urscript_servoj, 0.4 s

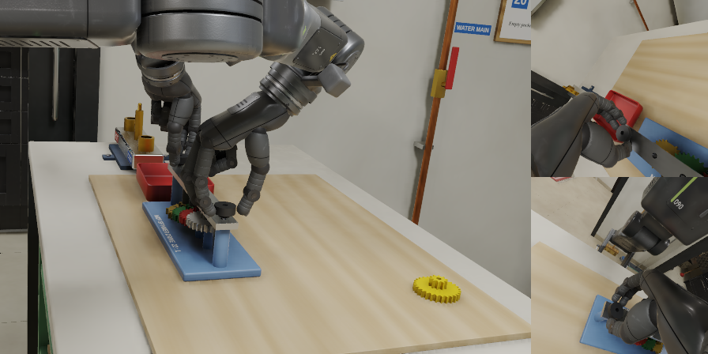R joints 98 22 -104 72 130 -102 -123, 442 -120 101, 0 0 -100, -99 14 0, 27, tips 16 25 125, 24 67 125, 6 68 126, -10 42 56, -22 41 51. L joints 112 16 -115 108 82 -97 146, 440 104 103, 0 1 -100, -52 -85 0, 27, tips 15 -26 124, 23 -68 126, 5 -68 126, -10 -43 56, -22 -42 51. Torso joints 296. Base. Camera 194 -827 355, 37 89 -28, 93 -36 10
servoj([1.7183, 0.3849, -1.8211, 1.2489, 2.2693, -1.7726, -2.1542]) # right
rq_move(183) # right
set_thumb([0.016, 0.025, 0.125]) # right
set_index([0.024, 0.067, 0.125]) # right
set_middle([0.006, 0.068, 0.126]) # right
set_ring([-0.010, 0.042, 0.056]) # right
set_little([-0.022, 0.041, 0.051]) # right
servoj([1.9553, 0.2822, -2.0127, 1.8820, 1.4318, -1.6973, 2.5539]) # left
rq_move(182) # left
set_thumb([0.015, -0.026, 0.124]) # left
set_index([0.023, -0.068, 0.126]) # left
set_middle([0.005, -0.068, 0.126]) # left
set_ring([-0.010, -0.043, 0.056]) # left
set_little([-0.022, -0.042, 0.051]) # left
set_torso([0.296])
set_base([0.000, 0.000, 0.0000])

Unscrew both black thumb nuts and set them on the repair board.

servoj([1.7599, 0.6456, -1.8472, 1.5013, 2.3529, -1.2811, -1.4742]) # right
rq_move(160) # right
set_thumb([0.015, 0.021, 0.125]) # right
set_index([0.024, 0.072, 0.125]) # right
set_middle([0.006, 0.072, 0.126]) # right
set_ring([-0.010, 0.040, 0.062]) # right
set_little([-0.022, 0.040, 0.057]) # right
servoj([2.0344, 0.5308, -2.0946, 2.1507, 1.0561, -1.2766, 1.9073]) # left
rq_move(161) # left
set_thumb([0.015, -0.023, 0.124]) # left
set_index([0.023, -0.073, 0.126]) # left
set_middle([0.006, -0.072, 0.126]) # left
set_ring([-0.010, -0.040, 0.065]) # left
set_little([-0.021, -0.040, 0.057]) # left
set_torso([0.294])
set_base([0.000, 0.000, -0.0003])
